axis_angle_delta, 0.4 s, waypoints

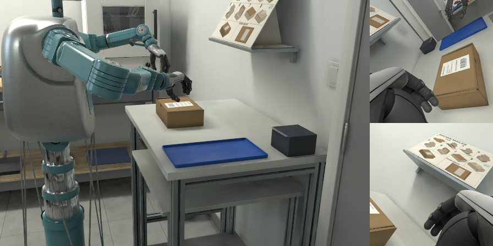R 461 -165 1092, 45 38 -80, 75 32 58, 29, tips 15 25 124, 21 68 125, 4 69 126. L 487 295 1092, 1 -16 -99, -53 83 -14, 31, tips 15 -24 124, 21 -70 125, 4 -70 125. Base. Camera 42 -1544 1442, 29 91 -30, 96 -30 1

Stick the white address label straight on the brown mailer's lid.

done
